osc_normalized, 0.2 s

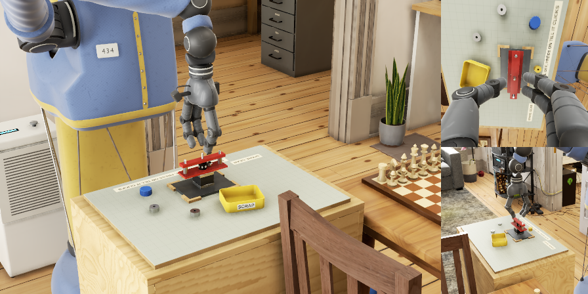R 701 -2 141, 1 -1 -100, -100 -8 0, 30, tips 0 -27 177, 15 26 178, -15 25 178. Camera 2249 -754 894, -81 42 -41, 47 88 -1

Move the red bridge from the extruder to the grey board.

[-0.007, 0.001, -0.100, 0.000, 0.000, 0.000, 0.62, 0.000, 0.013, 0.000, 0.000, -0.010, 0.000, 0.000, -0.014, 0.000]
